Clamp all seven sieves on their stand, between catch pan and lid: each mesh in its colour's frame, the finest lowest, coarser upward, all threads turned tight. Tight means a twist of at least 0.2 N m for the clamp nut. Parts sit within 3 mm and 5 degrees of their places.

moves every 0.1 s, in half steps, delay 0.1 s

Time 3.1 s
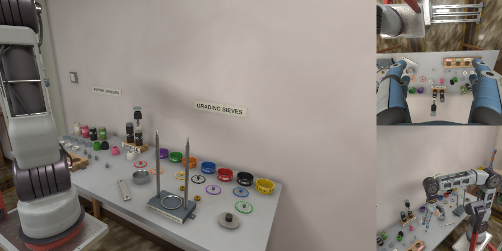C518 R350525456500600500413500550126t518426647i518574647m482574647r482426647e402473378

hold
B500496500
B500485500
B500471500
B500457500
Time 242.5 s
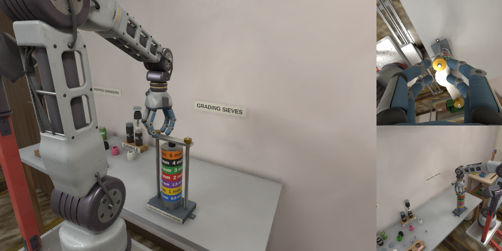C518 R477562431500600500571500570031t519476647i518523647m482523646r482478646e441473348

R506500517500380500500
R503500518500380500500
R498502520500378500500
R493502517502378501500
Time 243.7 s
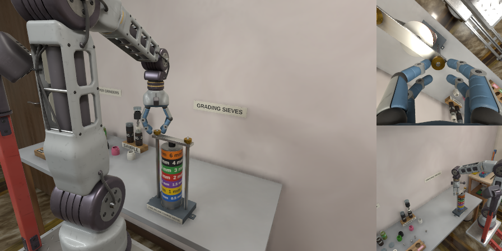C518 R473563438500600500404500471031t519476647i518523647m482523646r482477646e444473353

R488500489500388500500
R493500492499428502500
R498500496499472502500
hold
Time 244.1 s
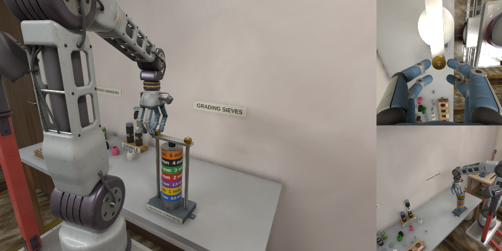C518 R470563436500600500449500414031t519476647i518523647m482523646r482477646e443473351

hold
R500502500t500503499i500498500m500499500r500501500
Rt500506499i500495500m500495500r500505500
R500500500500504500500t500506500i500495500
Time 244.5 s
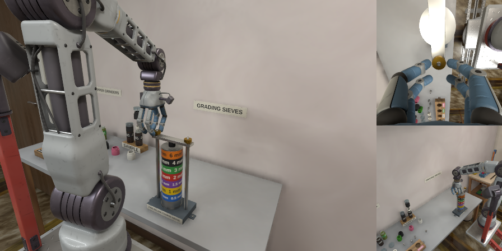C518 R470563436500600500451500413028t519478647i518523647m482522646r482478646e443473351

R502500501500508500500t500501500i500498500m500498500r500501500
R502500504500526500500t500503498i500495498m500496498r500503498
R503500506500548500500t500507497i500490496m500491497r500509497
R508500509500578500500t500510496i500486494m500488495r500513495
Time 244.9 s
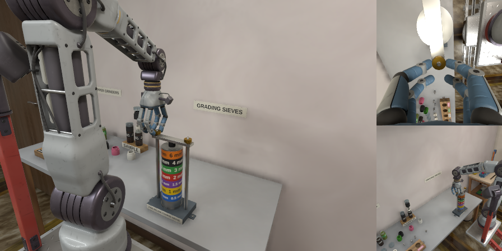C518 R470563437500600500440500420023t519480646i518519646m482517645r482483645e443473351

R513500510500604500500r500510497
R517498507501616498500t500511497i500486496m500493498r500507498
R517498503501618498500m500497500
R519498499500620500500
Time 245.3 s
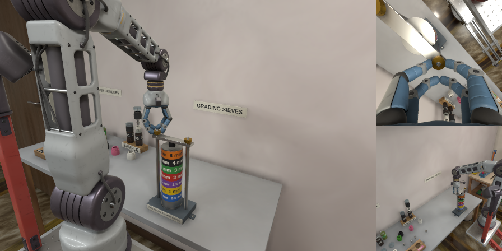C518 R473563438500600500402500482021t518481646i518518646m482507642r482493642e444473353

R516500496499620502500r500502499
R516500493497620501500t500510497i500489496m500499500r500500499
R513500489498620499500t500508497i500491497m500502501r500498501
R511500485500620500500t500507497i500494497m500504501r500496501
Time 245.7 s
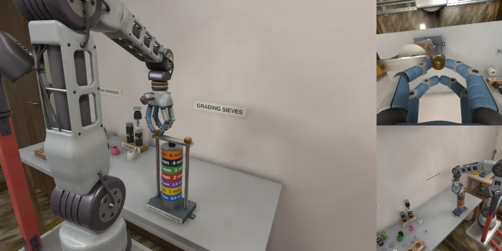C518 R477563438500600500423500564021t518480647i518517646m482507643r482493642e444473354

R506500482500618500500t500506498i500495498m500505501r500496502
R502500480500618500500m500503501
R499498481500620500500t501510497i500490497m500497499r500503499
R495498481500620500500t501512496i499487496m500494498r500506498
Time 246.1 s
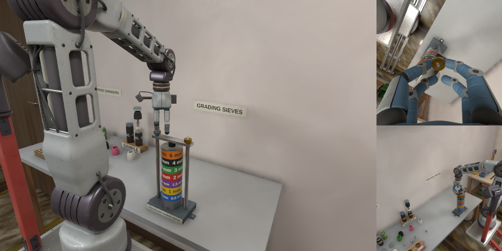C518 R479563434501600500499500600022t518480647i518518646m482511644r482489644e443473352

R491500483499620502500i499486495
R487500486500620500500t500510496i499487495r500502499
R484500488500620500500t500508497i499489496m500501500r500498500
R482498492500618500500t501506497i499492497m500504501r500496501
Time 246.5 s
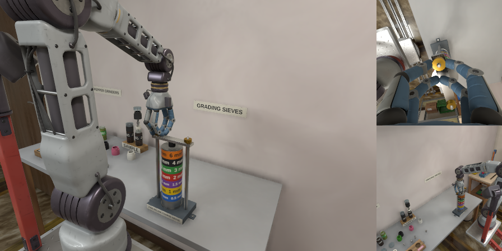C518 R477563430501600500576500565021t518482646i518518646m482507643r482493643e442473348

R481498496500618500500t501505498i499493498m500505502r500496502
R480498498500618500500t501506498i499491497m500502501r500498501
R480500502500620500500t500509497i499486495m500496498r500504498
R480500507500620500500t500510497i499484495m500494498r500506498
